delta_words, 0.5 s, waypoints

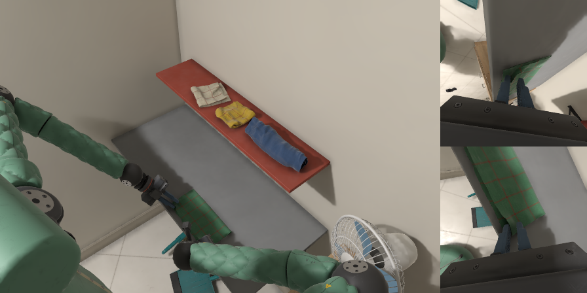R -52 1137 594, 23 78 58, 82 -48 32, 15. L -185 1137 775, 72 68 -15, 63 -56 54, 15. Base. Camera 1164, 0 72 69, 100 0 0

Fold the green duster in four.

R left 17 up 33 near 28 tipnear 3 tipleft 4 L left 30 up 31 near 10 tipnear 4 ccw 3 tipleft 5 B500500500
